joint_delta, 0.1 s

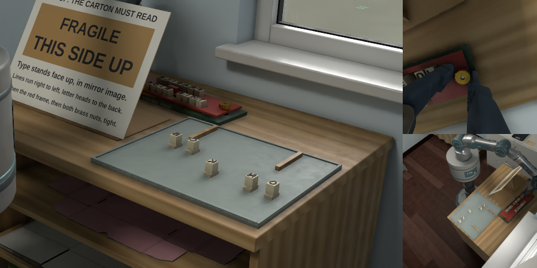R joints -32 76 50 0 53 53, 652 390 38, 0 0 -100, 36 93 0, 35. Torso joints 349. Base. Camera -241 -1151 576, 56 74 -37, 81 -58 6

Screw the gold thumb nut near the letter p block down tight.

R497493514496491426508 B500500500
